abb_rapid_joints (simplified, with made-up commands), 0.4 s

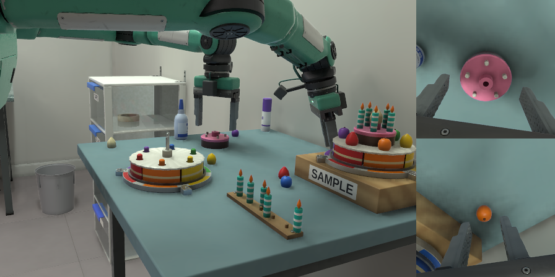R joints 92 10 -110 50 -91 69 -115, 821 -119 44, 25 -11 -96, 39 92 0, 37. L joints 88 27 -95 93 88 -85 -75, 611 88 60, 0 0 -100, 64 -77 0, 91. Torso joints 559. Camera 248 -854 260, 33 91 -23, 94 -34 3
T_ROB_R: MoveAbsJ [92.3,10.4,-109.6,50.3,-90.6,69.4,-114.9], v10, fine, tool0;
T_ROB_R: g_MoveTo 37.1;
T_ROB_L: MoveAbsJ [88.3,27.1,-94.7,92.6,87.9,-84.5,-74.8], v10, fine, tool0;
T_ROB_L: g_MoveTo 91.1;
Set_torso [559.0];

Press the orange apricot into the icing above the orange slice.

T_ROB_R: MoveAbsJ [91.2,10.2,-109.8,49.6,-91.0,68.5,-115.0], v40, fine, tool0;
T_ROB_L: MoveAbsJ [88.3,27.1,-94.7,92.6,87.9,-84.5,-74.9], v10, fine, tool0;
